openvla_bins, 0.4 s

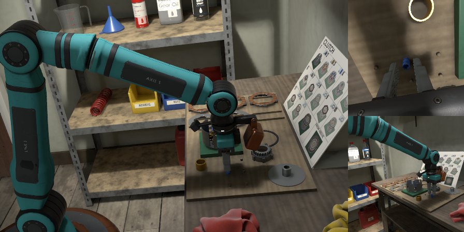R 160 145 1246, 13 87 48, 3 -49 87, 26. Camera 793, -13 -87 -48

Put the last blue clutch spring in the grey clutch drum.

129 132 131 128 128 128 61
